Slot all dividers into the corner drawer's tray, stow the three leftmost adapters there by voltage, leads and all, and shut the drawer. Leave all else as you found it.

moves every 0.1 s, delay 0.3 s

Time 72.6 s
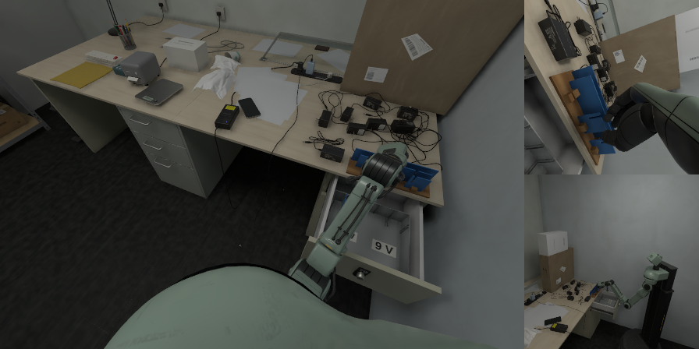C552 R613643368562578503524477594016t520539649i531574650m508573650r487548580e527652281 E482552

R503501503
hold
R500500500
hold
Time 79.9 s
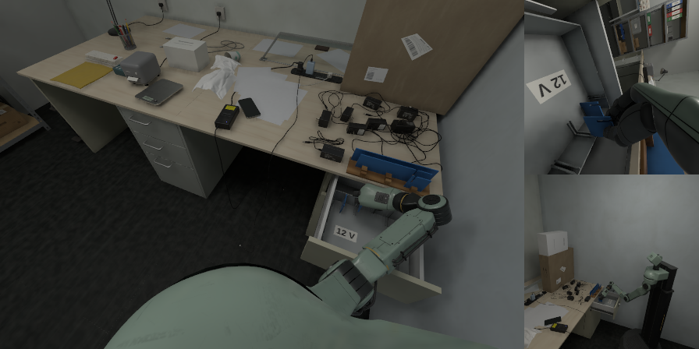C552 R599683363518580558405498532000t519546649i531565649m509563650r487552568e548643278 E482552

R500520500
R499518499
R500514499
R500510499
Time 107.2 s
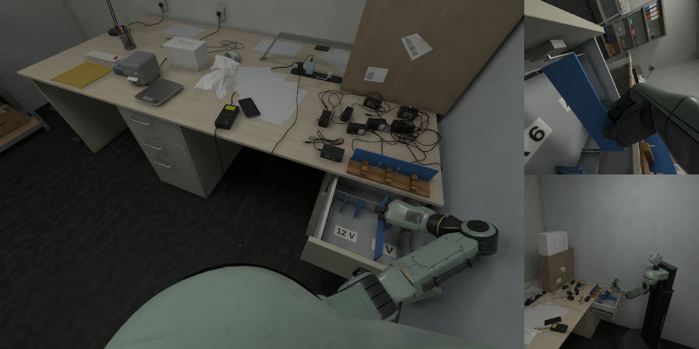C552 R610678342508583554409485537000t519545649i531563650m508565649r487552567e557639269 E482552

R500503501499500500500
R500503500
R500503500
R500503501t503515495i498492497
R501502502t503517494i498491496m499494497
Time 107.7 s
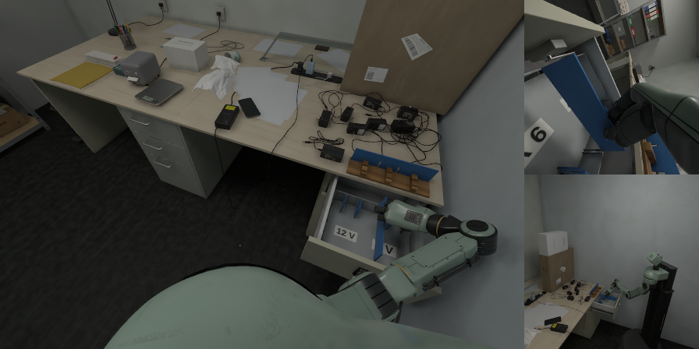C552 R610679342508584553409485538000t519545649i531563650m508565649r487552567e557639270 E482552

R501501502501500500500t503519493i498490496m499493497
R500502501502500499500t503520492
R499503499502500499500
R499504498
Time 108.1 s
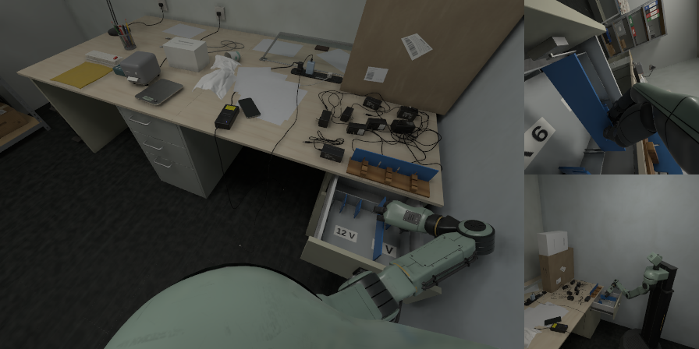C552 R610680343508584553409485538000t519545649i531562650m508565649r487552567e558638270 E482552

R499506498501500499500
hold
hold
hold
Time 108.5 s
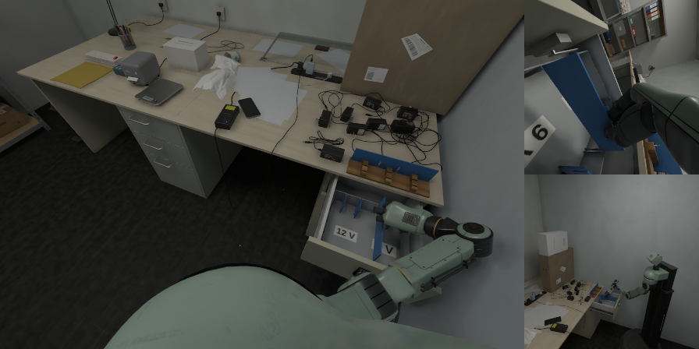C552 R610681343509583555409485537000t520546648i531563650m508565650r487552567e557639269 E482552

hold
R501499501501500501500
R501498501
R501498500502500500500
R500498500502501499500
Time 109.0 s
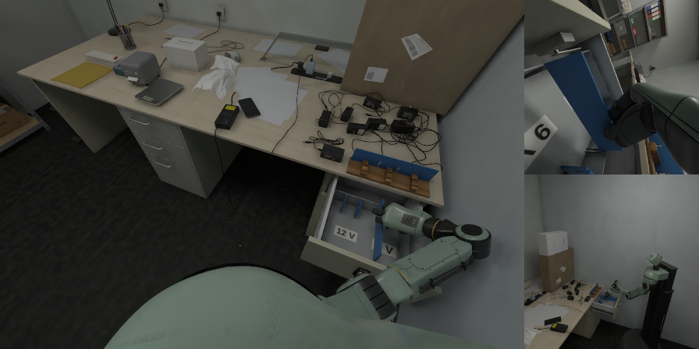C552 R610683343509583556408485537000t520546648i531563650m508565650r487552567e557640269 E482552

hold
R499500500501500499500
R499500500502500499500i497490496m499492496
hold
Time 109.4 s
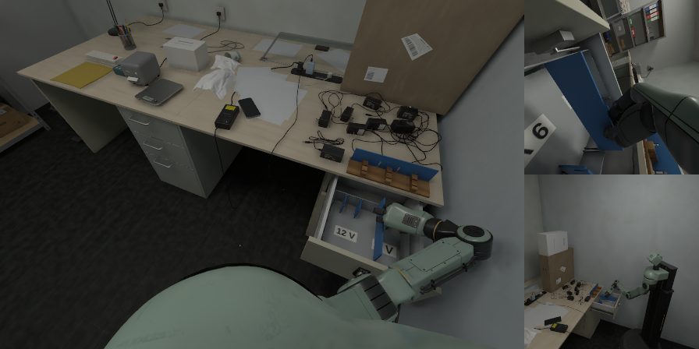C552 R611682343509581558409484538000t520546648i531562650m508565650r487552567e557640269 E482552

R500501499501500500500
R499502499502500500500
R499502499502500499500
R500502498
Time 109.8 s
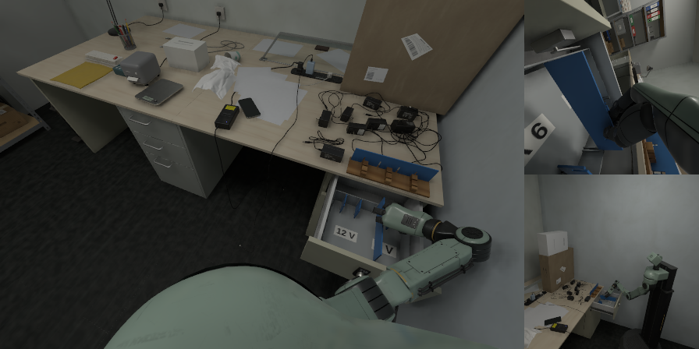C552 R610682343510580559409484538000t519546648i531562650m507565650r487552567e556641268 E482552

hold
hold
hold
R500498500501500501500
